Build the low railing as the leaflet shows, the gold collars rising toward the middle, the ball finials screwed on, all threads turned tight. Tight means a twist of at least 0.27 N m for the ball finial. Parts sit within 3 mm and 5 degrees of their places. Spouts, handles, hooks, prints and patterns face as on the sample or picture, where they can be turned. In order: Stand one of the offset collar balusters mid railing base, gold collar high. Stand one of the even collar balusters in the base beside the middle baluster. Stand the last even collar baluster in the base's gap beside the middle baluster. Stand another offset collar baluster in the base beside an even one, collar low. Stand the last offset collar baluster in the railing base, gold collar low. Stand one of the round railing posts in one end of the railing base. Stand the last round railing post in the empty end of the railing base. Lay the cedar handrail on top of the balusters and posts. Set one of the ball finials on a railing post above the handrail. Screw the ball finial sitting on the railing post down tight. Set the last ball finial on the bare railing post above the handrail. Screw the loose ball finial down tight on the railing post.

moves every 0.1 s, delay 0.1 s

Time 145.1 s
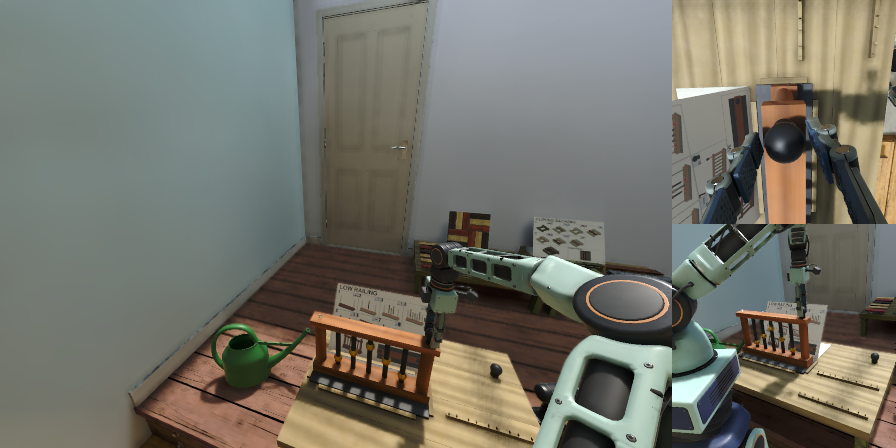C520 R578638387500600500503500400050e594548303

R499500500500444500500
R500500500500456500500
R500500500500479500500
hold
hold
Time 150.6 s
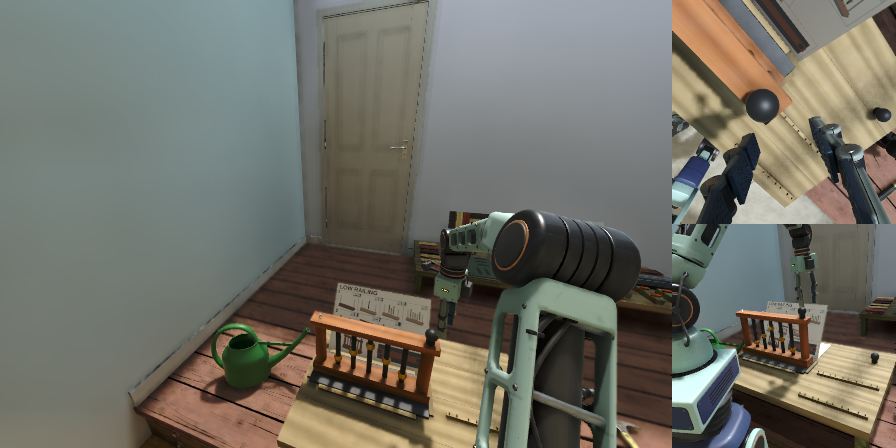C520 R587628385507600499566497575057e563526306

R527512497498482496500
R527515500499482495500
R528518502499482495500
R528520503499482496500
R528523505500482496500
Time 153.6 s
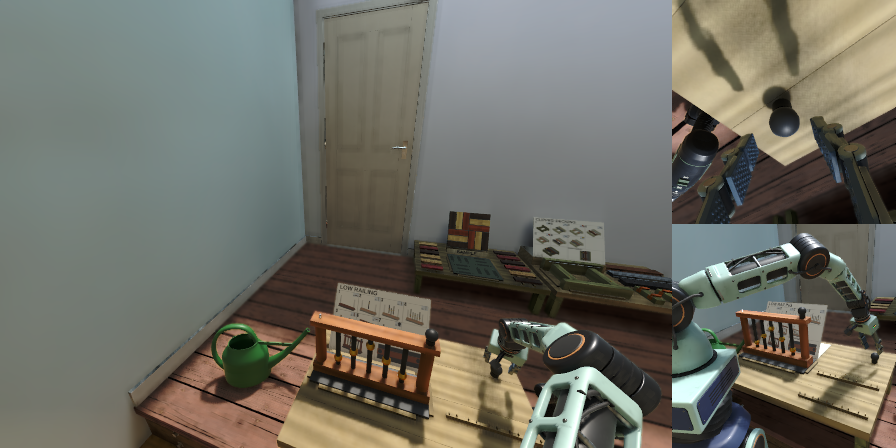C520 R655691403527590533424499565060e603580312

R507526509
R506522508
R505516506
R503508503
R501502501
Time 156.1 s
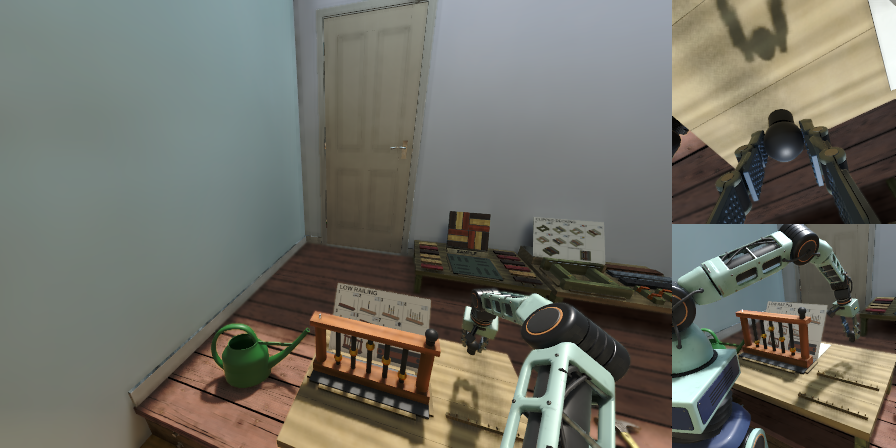C520 R627673412518595525415503552037e593568319

R453472508495494502500e484480505
R453473507496494501500e484481504
R453475506497494500500e483481504
R451476506497494500500
R450476506498494500500
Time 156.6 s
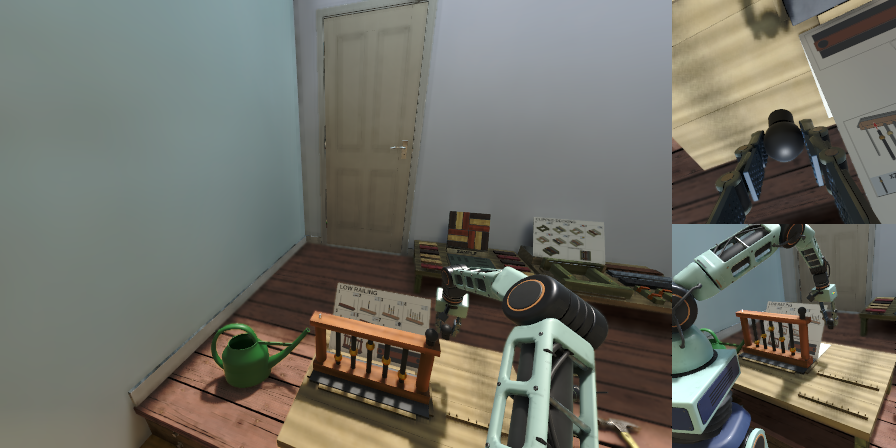C520 R604660415515597520410505543037e586559320

R450477504499495500500
R449478503499495500500
R449479502499494500500e483485501
R448480502500494500500
R449481502501494500500
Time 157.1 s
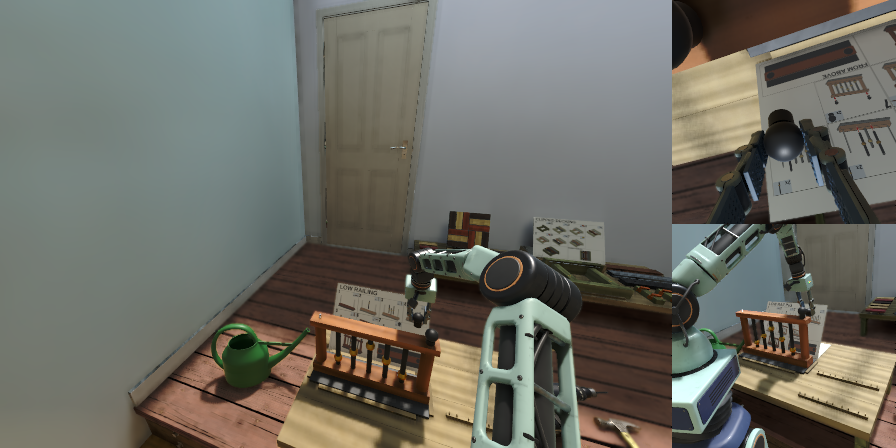C520 R576648417514597520406507533037e575548322

R447482501501494500500
R449484500502495500500
R447484499503495500500e481487498
R448485499503495500500
R448486499503495500500
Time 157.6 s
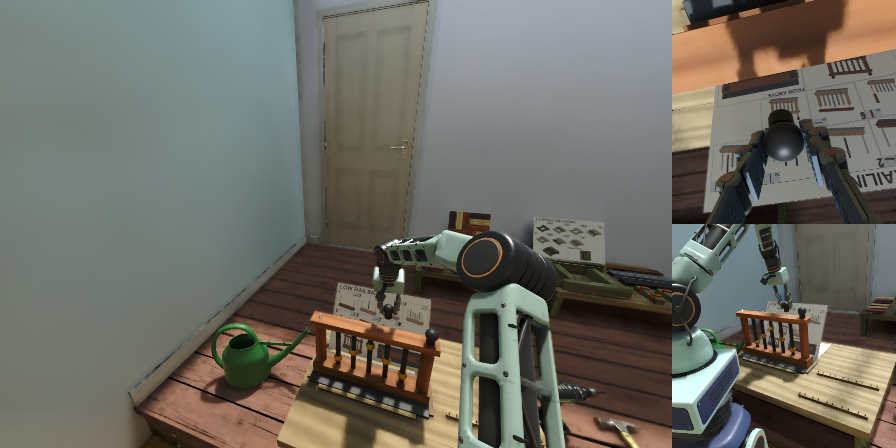C520 R547639418512596526403506524037e563540321

R446487498503495501500
R447489497504495501500
R446489497504495501500e481492500
R446490497504495501500e481494501
R446492498505495502500e479495501
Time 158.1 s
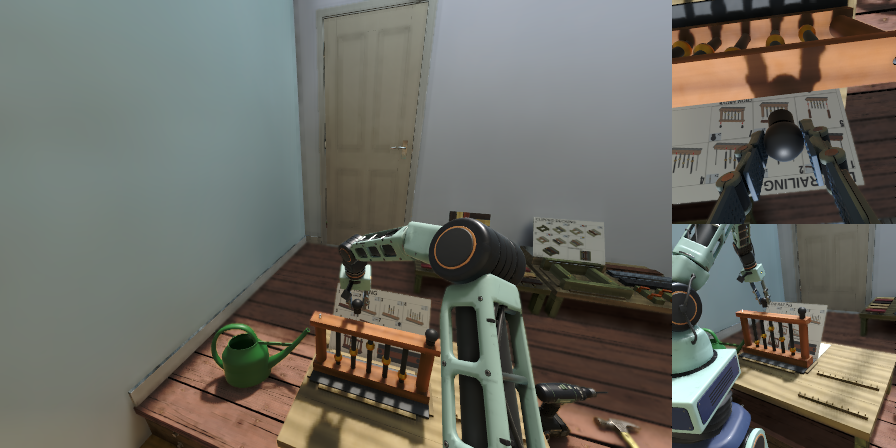C520 R518633416509594533401504515037e551534321

R447494497505495502500e478496500
R448494496505495502500e479497501
R455497497505496502500e482499502
R465501498504496502500
R479506499502497501500
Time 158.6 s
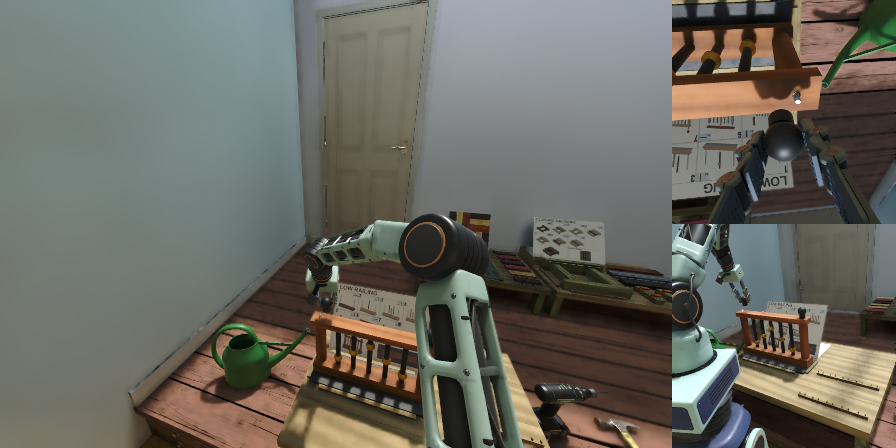C520 R491630415503591542400501507037e540532322

R491508499501498501500
R497506500
hold
hold
hold
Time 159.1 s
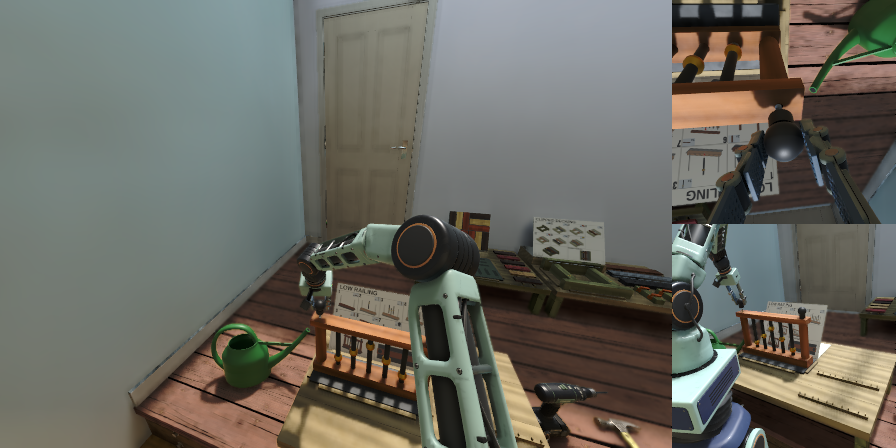C520 R487633415501590543400499504037e537533323

R500501501500500499500
R501503501
R501505500
R501506500
R500507500
R499507500
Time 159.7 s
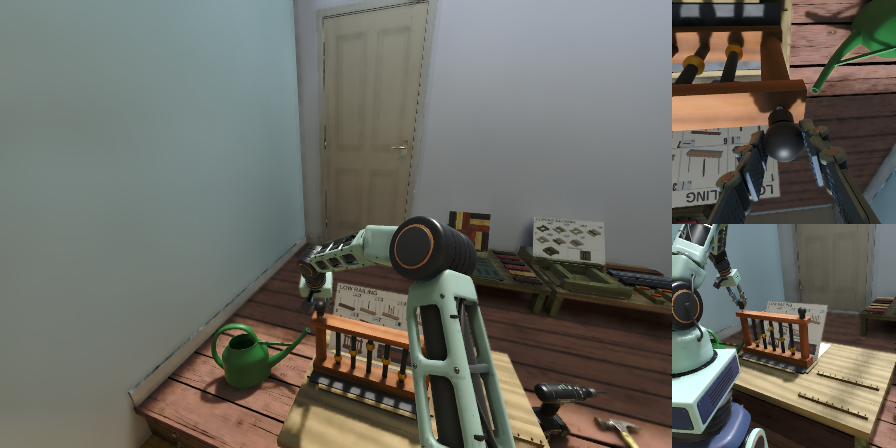C520 R488635415502590543400500504037e537534323

R500506500
R500502500
hold
hold
R500501500
R500503500500500500515
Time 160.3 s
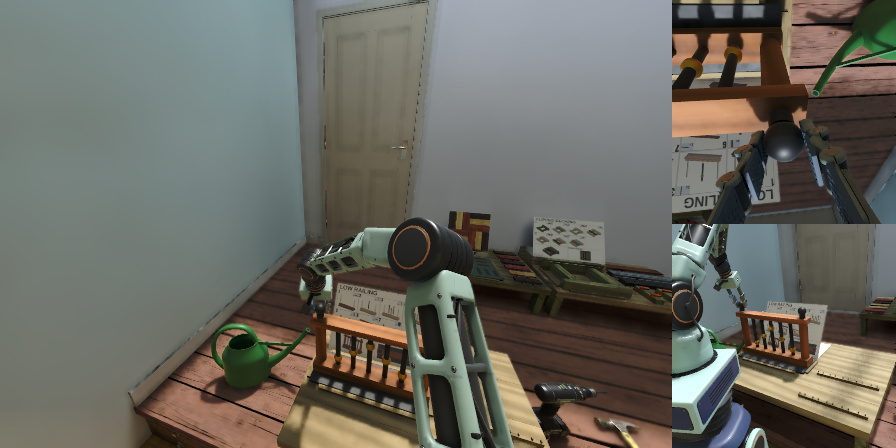C520 R487637415502590543400500504037e536534324

R500503500
hold
hold
R500500500499500500500
R500500500497500500500
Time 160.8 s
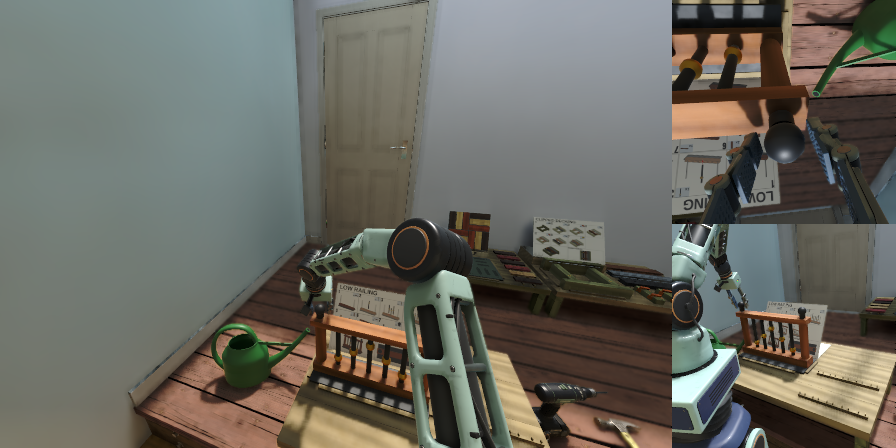C520 R487638415502590543400500504052e536535324

R500500501493500500500
R500500501489500501500
R500500501485500501500
R500499501483500501500
R499500501483500501500
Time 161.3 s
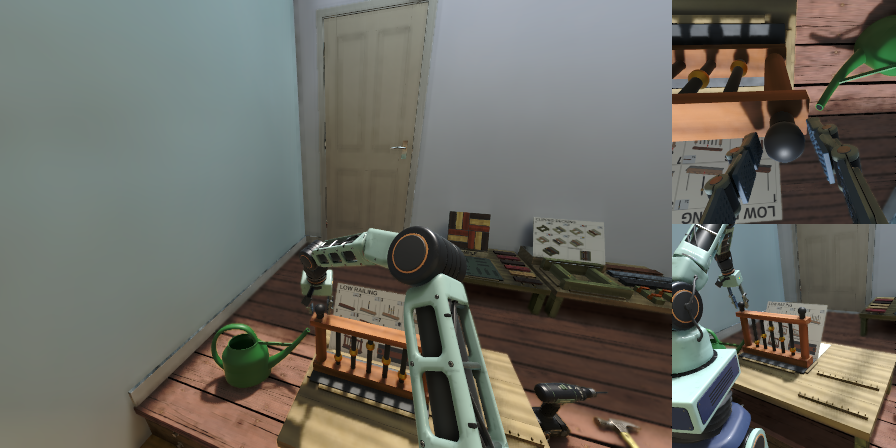C520 R488638415501596529400500504052e538541330

R500500501484500500500
R500500500487500500500
R499500500491500500500
R500499500494497500500
R500500500497478500500
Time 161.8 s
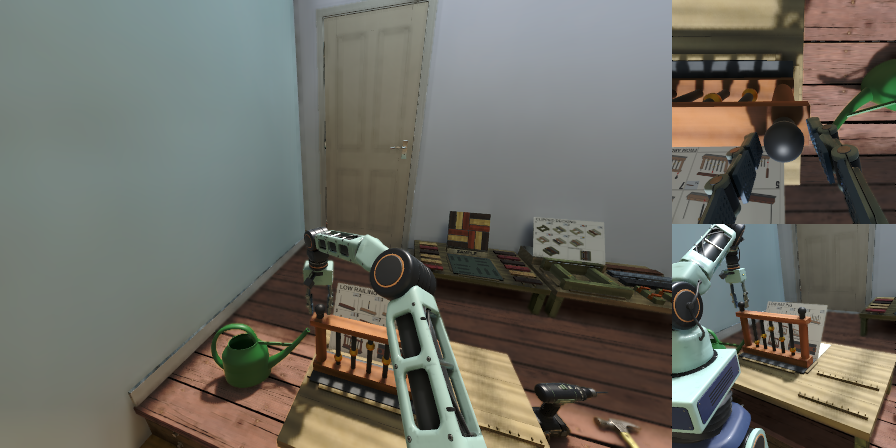C520 R487637416500600502400500504052e532556339

R501500500500458500500e507507504
R501500500501450500500
R500500500500447500500
R499500500500447500500
R500500501500447500500
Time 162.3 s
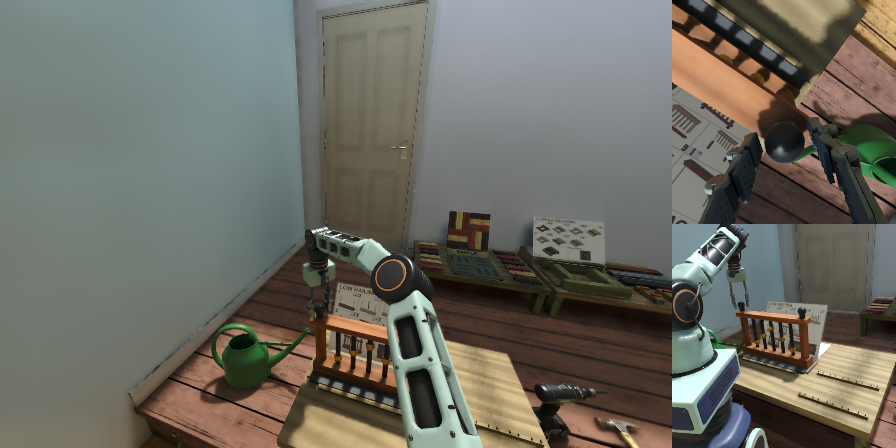C520 R487637415500600500421500438052e534560341

R501500500500448500500e505507503
R500500500500447500500
R500500500500447500500
R500500500501448500500e504505503
R500501500500447500500
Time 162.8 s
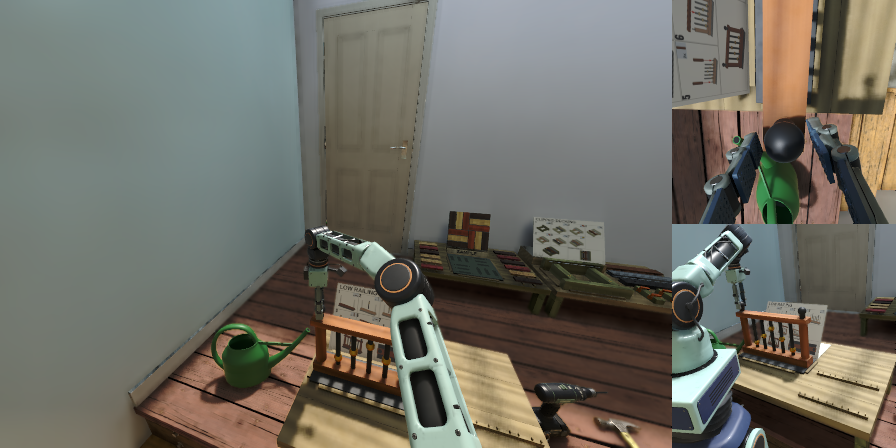C520 R487637416500600500509500400052e536563342

R500501500500446500500
R499500500500447500500e503506502
R500499500500448500500
R500500500500448500500
R500500500500447500500e504506501
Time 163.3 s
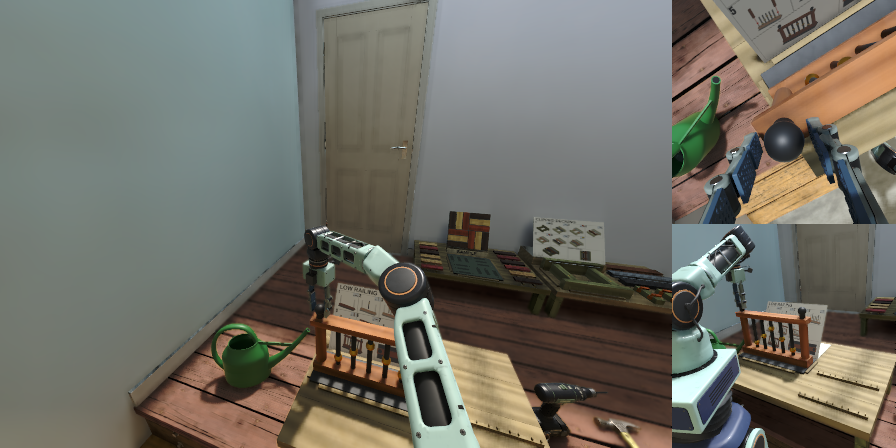C520 R488637416500600500592500462052e538566343

R500500500500448500500
R500500500500451500500
R500500500500469500500
R500500500500489500500
hold
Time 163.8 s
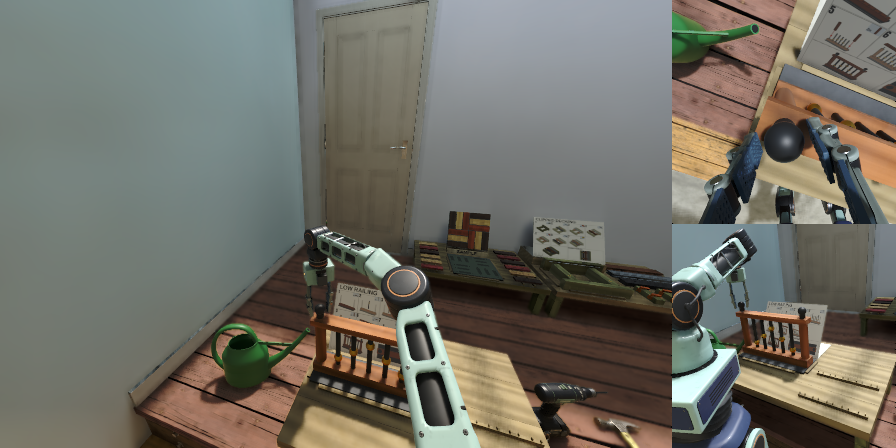C520 R487637416500600500594500535052e538568344

R500500500500500500460
R500500500500500500460
R500500500500500500460
R500500500500500500460
R500500500500500500490
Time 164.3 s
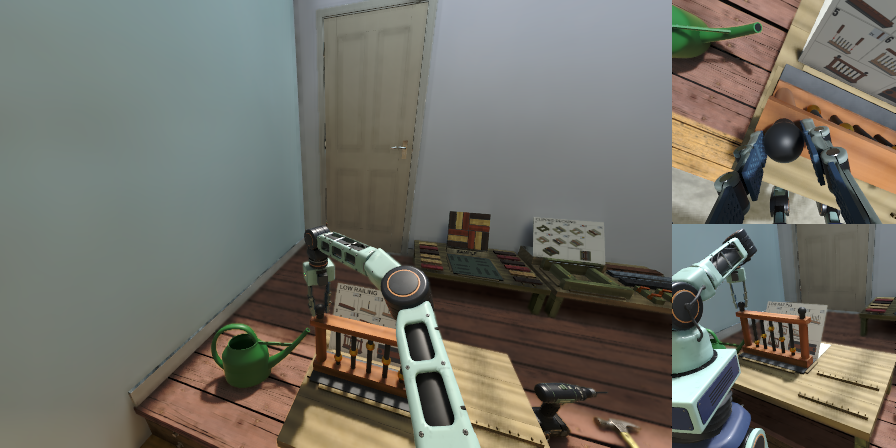C520 R487637416500600500593500537038e538568344

R500500500500500500490
R500500500500504500490
R500500500500523500500e500500500
R500500500500542500500
R500500500500551500500
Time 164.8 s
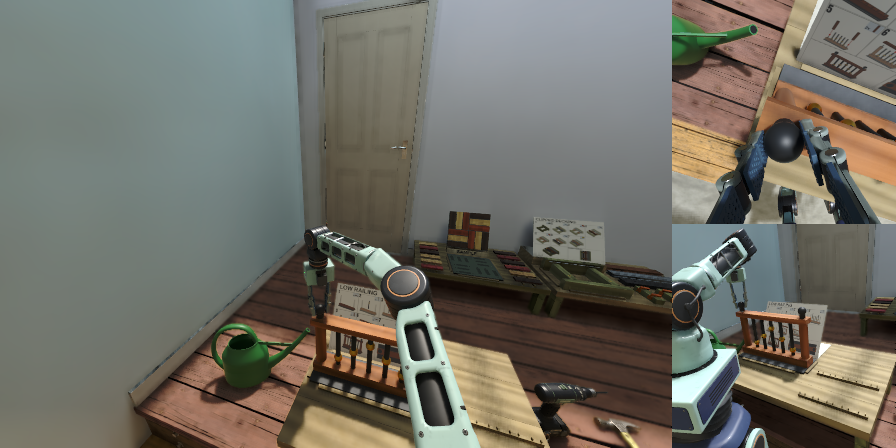C520 R487637416500600500597500524037e538568344

R500500500500553500500e499495498
R500500500500552500500
R500500500500552500500
R500500500500553500500e498495498
R500500500500553500500
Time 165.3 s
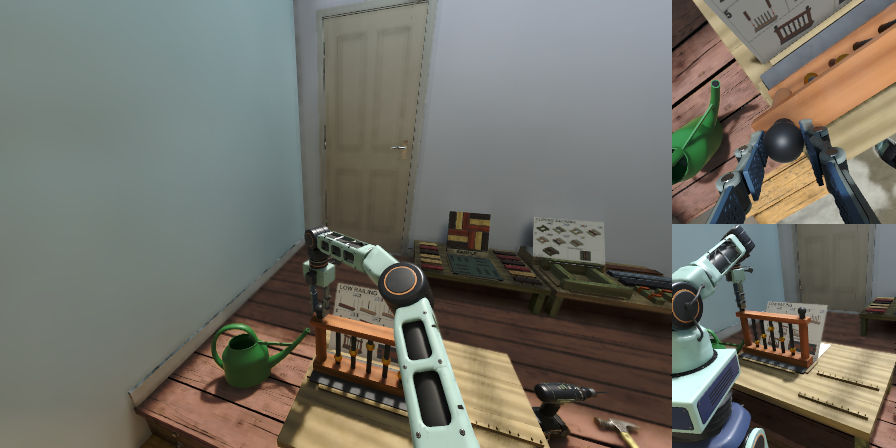C520 R488637416500600500574500432037e537565343

R500500500500553500500
R500500500500552500500e497495498
R500500500500553500500
R500500500500553500500
R500500500500552500500e496495499
